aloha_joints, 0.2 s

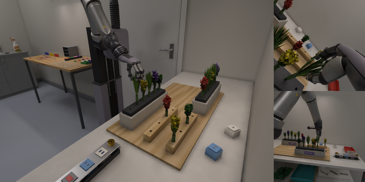R joints 164 25 -25 114 -83 13 49, 501 -349 232, 22 -2 -98, 98 1 22, 39, tips 13 11 105, 18 62 105, 3 63 105, -11 57 102. Torso joints 799. Base. Camera 900 -848 453, -57 71 -41, 79 61 -3
[2.862, 0.440, -0.444, 1.990, -1.450, 0.228, 0.856, 0.48, 0.013, 0.011, 0.105, 0.018, 0.062, 0.105, 0.003, 0.063, 0.105, -0.011, 0.057, 0.102, 0.799, 0.000, 0.000, 0.000]

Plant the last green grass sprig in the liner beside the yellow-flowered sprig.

[2.858, 0.441, -0.443, 1.991, -1.430, 0.229, 0.835, 0.45, 0.013, 0.013, 0.105, 0.018, 0.061, 0.106, 0.003, 0.062, 0.105, -0.011, 0.057, 0.102, 0.799, 0.000, 0.000, 0.000]
